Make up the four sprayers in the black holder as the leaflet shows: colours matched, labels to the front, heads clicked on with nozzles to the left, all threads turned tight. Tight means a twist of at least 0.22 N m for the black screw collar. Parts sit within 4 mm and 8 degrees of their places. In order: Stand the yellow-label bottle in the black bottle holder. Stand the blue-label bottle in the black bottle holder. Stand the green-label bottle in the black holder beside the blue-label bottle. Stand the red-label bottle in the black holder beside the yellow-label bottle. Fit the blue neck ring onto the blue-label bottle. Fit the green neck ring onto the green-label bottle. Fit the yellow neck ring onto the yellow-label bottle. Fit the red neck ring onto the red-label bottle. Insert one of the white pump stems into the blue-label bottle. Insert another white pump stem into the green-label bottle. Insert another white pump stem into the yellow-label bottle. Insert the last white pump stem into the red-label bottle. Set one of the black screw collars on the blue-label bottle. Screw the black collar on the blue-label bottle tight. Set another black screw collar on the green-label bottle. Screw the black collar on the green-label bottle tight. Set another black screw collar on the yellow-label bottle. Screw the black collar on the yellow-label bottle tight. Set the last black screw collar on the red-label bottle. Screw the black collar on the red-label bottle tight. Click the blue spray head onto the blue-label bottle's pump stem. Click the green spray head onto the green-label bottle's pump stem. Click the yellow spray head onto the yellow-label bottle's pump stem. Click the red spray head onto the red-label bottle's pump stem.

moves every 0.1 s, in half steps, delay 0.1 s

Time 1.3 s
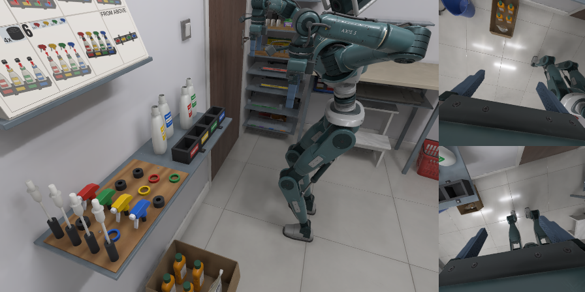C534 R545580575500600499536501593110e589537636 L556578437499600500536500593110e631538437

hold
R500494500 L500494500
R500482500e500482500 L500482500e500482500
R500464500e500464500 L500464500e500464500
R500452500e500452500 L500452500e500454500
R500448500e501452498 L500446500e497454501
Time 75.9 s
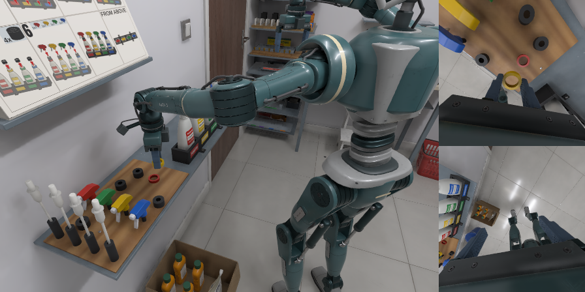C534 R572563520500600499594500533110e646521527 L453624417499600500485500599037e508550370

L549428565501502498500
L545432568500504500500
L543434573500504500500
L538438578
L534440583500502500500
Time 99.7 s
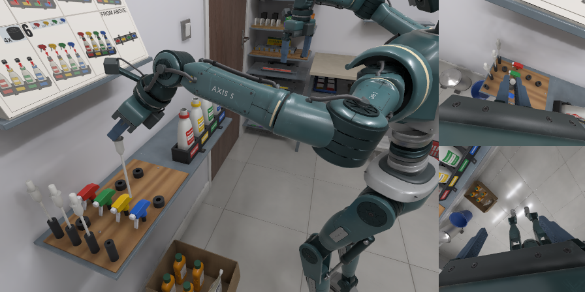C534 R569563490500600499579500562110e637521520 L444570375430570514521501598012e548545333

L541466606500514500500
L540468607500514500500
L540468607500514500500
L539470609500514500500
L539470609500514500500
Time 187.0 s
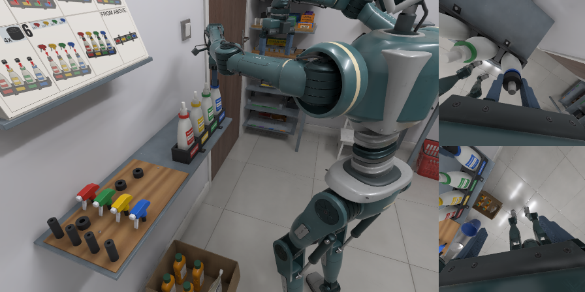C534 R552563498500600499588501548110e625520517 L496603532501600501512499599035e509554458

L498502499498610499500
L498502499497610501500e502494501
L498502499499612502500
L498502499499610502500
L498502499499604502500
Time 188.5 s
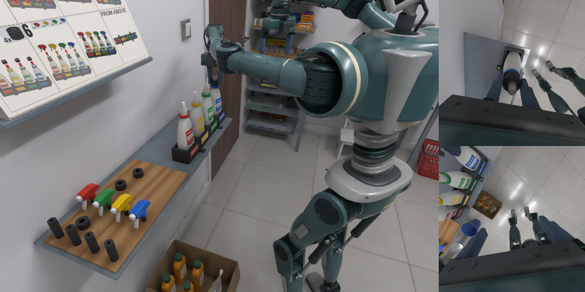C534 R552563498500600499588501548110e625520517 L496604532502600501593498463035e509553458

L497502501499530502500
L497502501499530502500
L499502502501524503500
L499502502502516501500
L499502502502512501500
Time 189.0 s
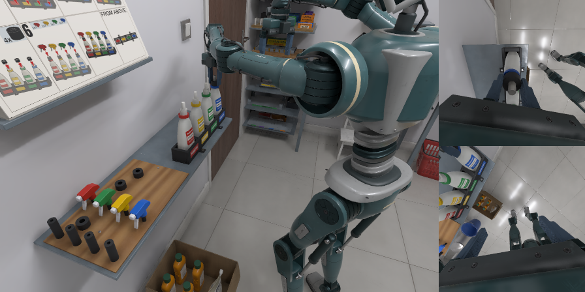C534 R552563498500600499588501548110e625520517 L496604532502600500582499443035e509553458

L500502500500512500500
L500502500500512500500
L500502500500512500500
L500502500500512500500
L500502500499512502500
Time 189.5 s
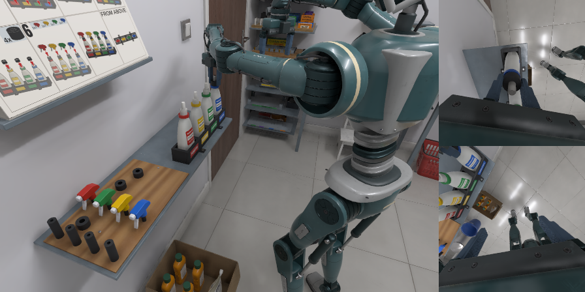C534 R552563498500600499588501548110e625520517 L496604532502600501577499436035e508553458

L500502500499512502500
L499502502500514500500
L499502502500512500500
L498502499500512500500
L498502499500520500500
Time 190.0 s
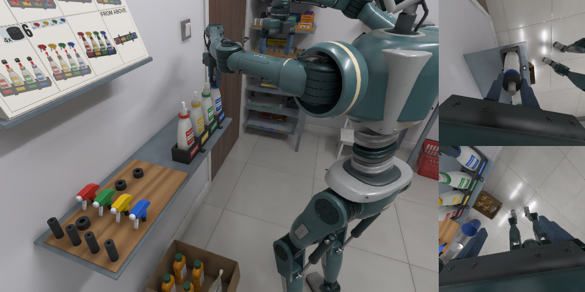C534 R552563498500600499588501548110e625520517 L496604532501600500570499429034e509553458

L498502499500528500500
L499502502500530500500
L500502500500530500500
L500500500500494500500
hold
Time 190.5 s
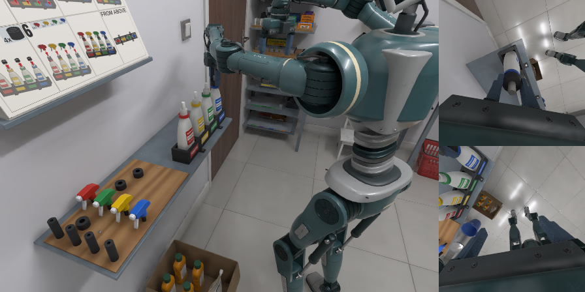C534 R552563498500600499588501548110e625520517 L496604532502600500554500416034e509553458

hold
L500500500500500500490
hold
L500500500500494500500
L500500500500480500500
L500500500500470500500
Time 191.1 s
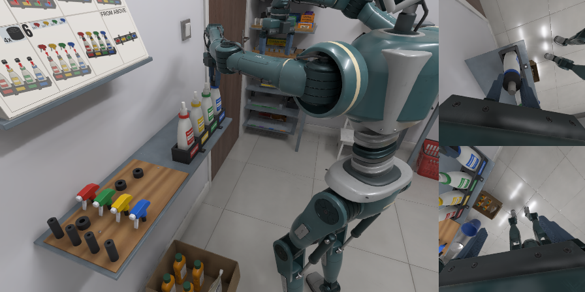C534 R552563498500600499588501548110e625520517 L496604532501600501563500422034e509553458

L500500500500478500500
L500500500500492500514
hold
hold
hold
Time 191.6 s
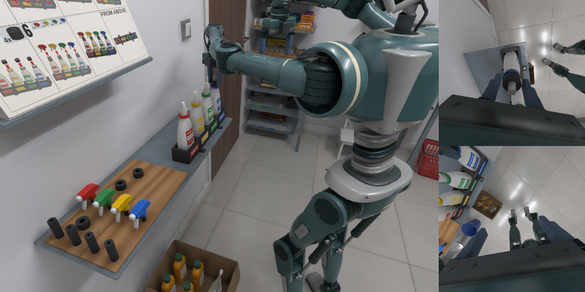C534 R552563498500600499588501548110e625520517 L496604532501600501572499431048e509553458

hold
hold
L500476500
L501452498500498500504
L500440487500488500500
L498446472500476500500
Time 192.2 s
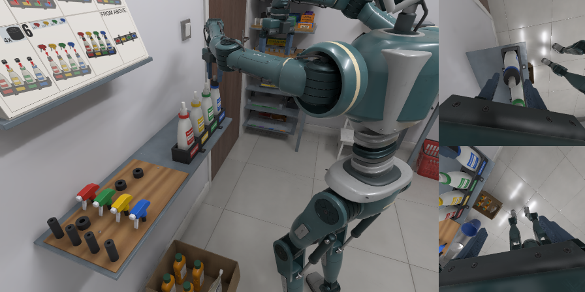C534 R552563498500600499588501548110e625520517 L496596531501600501574499433052e508550457

L493458455500468500500
L492470443500464500500e451490444
L493478437500460500500
L494484433500460500500
L494492433500462500500
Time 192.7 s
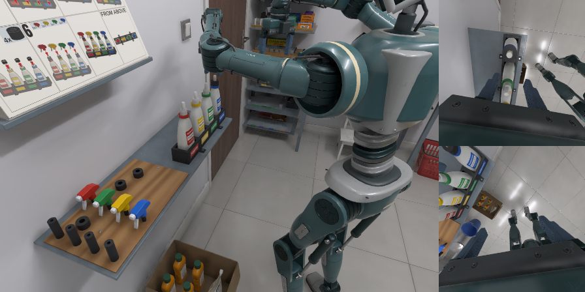C534 R552563498500600499588501548110e625520517 L494587517501600501592500461052e496548443

L492496434500462500500
L493498435498460499500
L494500433499460497500
L494504433500462500500
L492506432500462500500
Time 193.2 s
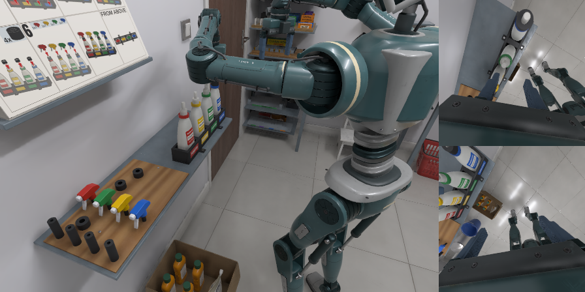C534 R552563498500600499588501548110e625520517 L492587501501600501600500492052e489550429

L492508432500462500500
L491510431498462499500e484504431
L491514431498462499500e487500430
L489514430501462498500
L488518428500462500500
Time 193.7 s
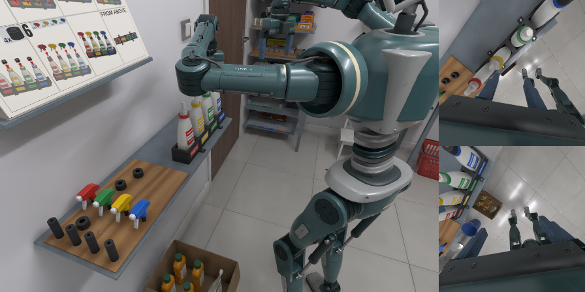C534 R552563498500600499588501548110e625520517 L490589483500600501596500526052e484552412

L485522424500460500500
L482528423498460499500
L478530421499462497500
L472536420498462499500
L465544419500462500500
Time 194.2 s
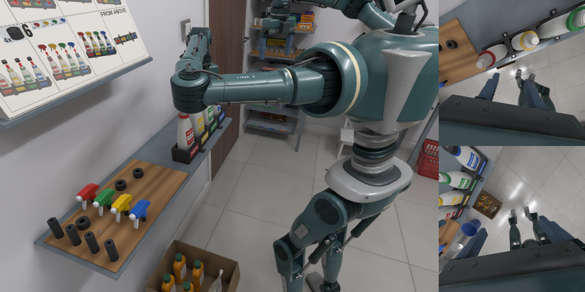C534 R552563498500600499588501548110e625520517 L485596463500600501581499558052e484553391

L459552418500462500500
L452556420500464500500
L443560424500468500500
L436564430500470500500
L430564438500474500500
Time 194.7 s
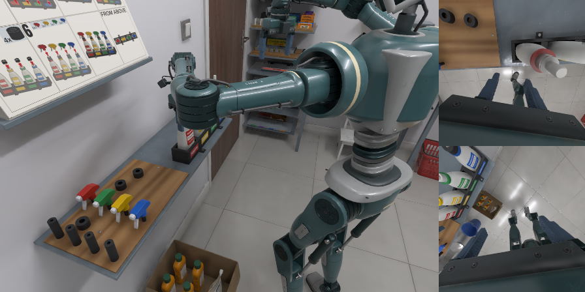C534 R552563498500600499588501548110e625520517 L472610442500600500558500581052e490553371

L425564444500476500500
L415560455500480500500
L409558463500482500500
L404554474500486500500
L402550482500490500500
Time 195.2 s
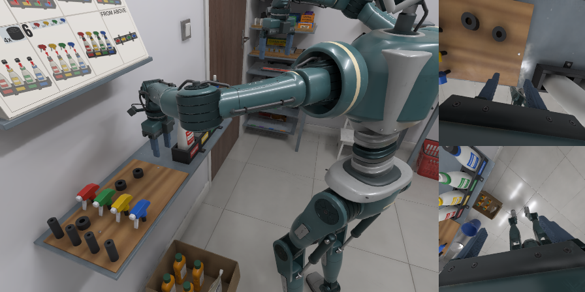C534 R552563498500600499588501548110e625520517 L450626430500600500541499591052e491553368

L404544492500492500500
L412540498e476526573
L437536501499498502500
L463528504
L485518504
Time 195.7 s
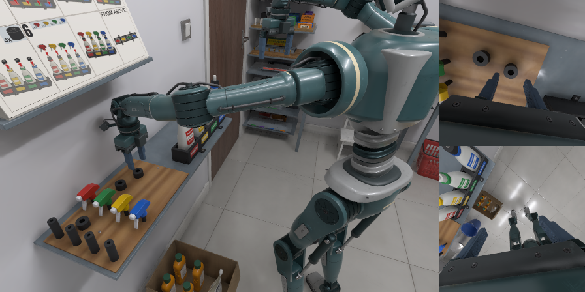C534 R552563498500600499588501548110e625520517 L429637428501600500536500593052e486560383

hold
hold
hold
hold
hold
L501520498
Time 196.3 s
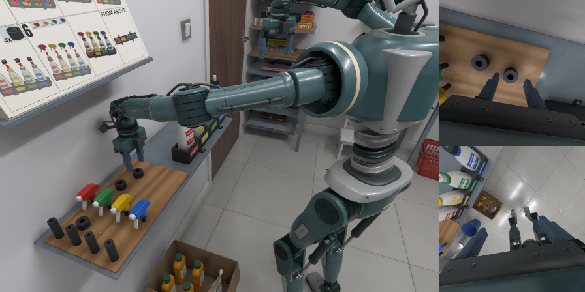C534 R552563498500600499588501548110e625520517 L428639428500600500536500593052e486561386

L504538495
L506546496
L503540499
L501524498
hold
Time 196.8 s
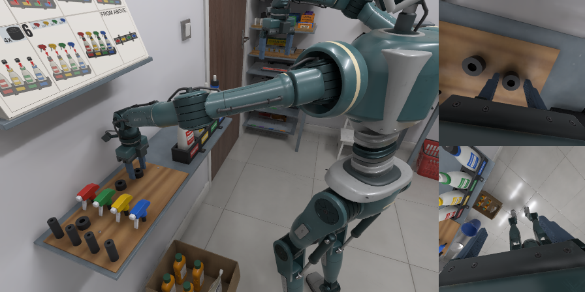C534 R552563498500600499588501548110e625520517 L428648428500600500536500593052e486564388

L500500500
L500500500500500500474
hold
hold
hold
hold
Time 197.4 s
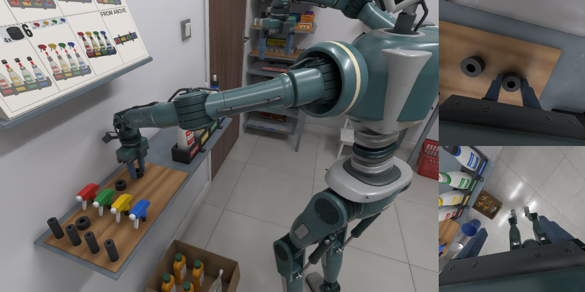C534 R552563498500600499588501548110e625520517 L428648427500600500536500593035e486564388

hold
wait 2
L500486504500498500500
L500474513500496500500
L499474539500490500500
L502480565500486500500
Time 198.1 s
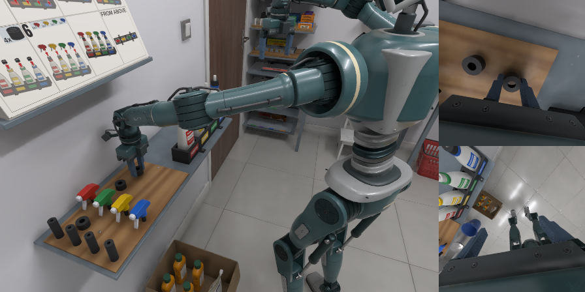C534 R552563498500600499588501548110e625520517 L428645429500600500535500594034e486564388

L505478591500480500500
L512474601499476502500
L523466604499472502500
L531458599499470502500
L538450593500470500500e497480547
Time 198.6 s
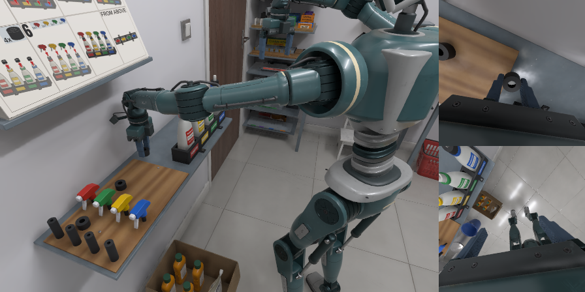C534 R552563498500600499588500548110e625520517 L432639451500600500516500599034e485565401

L545444588500468500500
L550438581502468501500
L552436578502468501500
L556436573500468500500
L560434569500466500500
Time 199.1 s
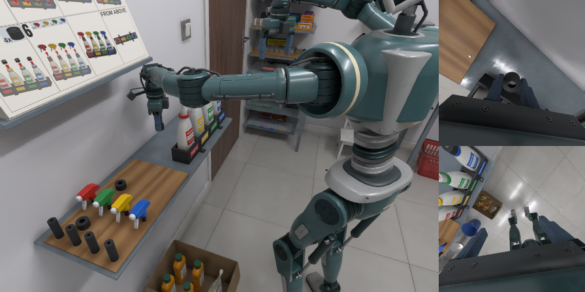C534 R552563498500600499588501548110e625520517 L444624473500600500488500599034e485559411

L563432563500466500500
L565430560500466500500
L566430556500468500500e505468531
L569432555500468500500
L571432551500468500500
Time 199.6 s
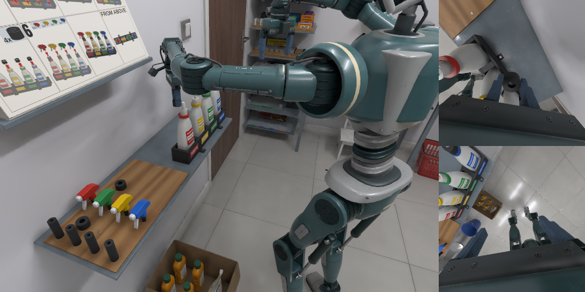C534 R552563498500600499588500548110e625520517 L460606490500600500459500591034e486553419

L573430550502470501500
L572430548502472501500
L571432547500474500500
L563442541500478500500
L551460533500484500500
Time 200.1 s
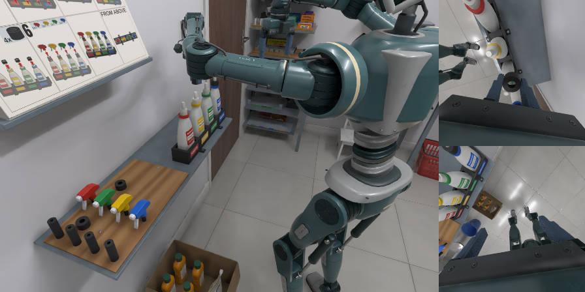C534 R552563498500600499588500548110e625520517 L481586504500600500435500576034e490545432

L533486520500490500500
L515504510
L505510504
hold
L500502500
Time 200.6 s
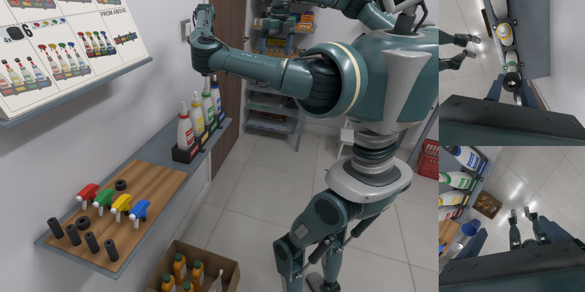C534 R552563498500600499588501548110e625520517 L487584508500600500431500572034e492545435

L500502500500498500500
hold
L500500500
hold
hold
L498522499e497502496
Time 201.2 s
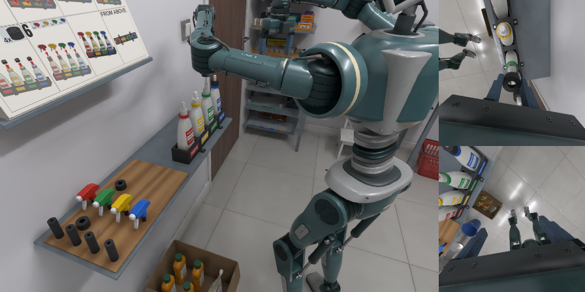C534 R552563498500600499588501548110e625520517 L488584508500600500430500571034e492545435

L498544499
L498562499
L500562500
L500552500
L500534500
